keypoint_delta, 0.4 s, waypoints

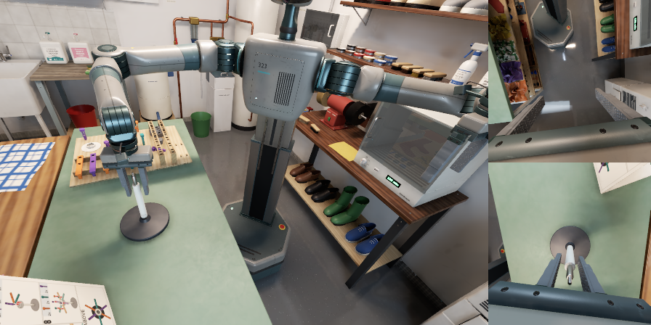R -299 552 525, 1 100 0, -98 1 -20, 42. L 576 330 463, 0 100 0, 92 0 40, 128. Base. Camera 1595, 6 60 79, 100 -10 0

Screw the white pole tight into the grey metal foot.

R501501498500501500500501500 L500501498501500501501500501 B500500500
